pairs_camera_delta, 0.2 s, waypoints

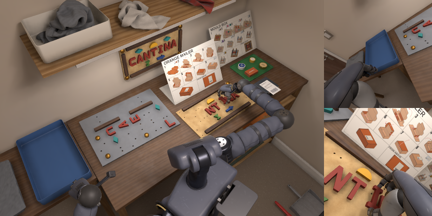R 392 -57 1593, 3 65 76, -59 -60 54, 33, tips 15 13 124, 14 78 125, 7 44 63, -10 42 56, -22 42 51. L -297 352 1014, 3 65 76, 74 50 -45, 96, tips 15 12 123, 21 -106 124, 4 -106 125, -13 -107 122, -28 -104 102. Base. Camera 1246, -3 -64 -76

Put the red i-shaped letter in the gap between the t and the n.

R: position x=+0 y=+0 z=+0 rotation rx=+0.1 ry=+0.0 rz=+0.0 grip=-15 thumb thumb_x=+1 thumb_y=+17 thumb_z=-2 index index_x=+2 index_y=-17 index_z=-3 middle middle_x=+0 middle_y=+0 middle_z=+0 ring ring_x=+0 ring_y=+0 ring_z=+0 little little_x=+0 little_y=+0 little_z=+0 | L: position x=+0 y=+0 z=+0 | base forward=+0 left=+0 turn_left=+0.0
